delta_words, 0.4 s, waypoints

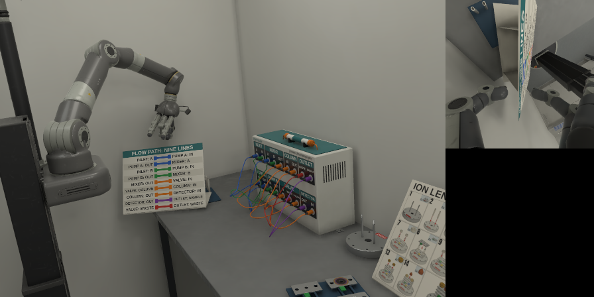R -308 393 1841, -23 95 -23, -15 -26 -95, 42, tips 0 -34 158, 30 125 157, 0 32 160, -30 125 157. Base. Camera 689, -3 25 97, 99 11 0

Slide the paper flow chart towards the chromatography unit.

R left 10 down 15 away 1 tipnear 1 ccw 4 open 1t500500500i500500500m500500500r500500500 B500500500
